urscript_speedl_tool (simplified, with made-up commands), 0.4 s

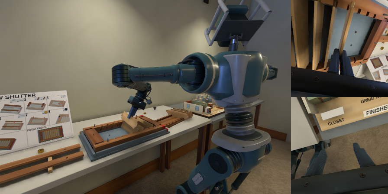R 621 227 1128, 0 100 0, 84 0 54, 63. L -94 278 795, -44 86 -24, -71 -50 -50, 5. Base. Camera 388, 0 19 98, 100 0 0

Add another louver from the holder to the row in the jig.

right: speedl(in_tool([0.000, 0.000, 0.000, 0.00, 0.00, 0.00]), a=5)
right: rq_move(109)
left: speedl(in_tool([0.002, 0.001, 0.032, 0.00, 0.01, -0.01]), a=5)
left: rq_move(255)
set_base([0.000, 0.000, 0.000])
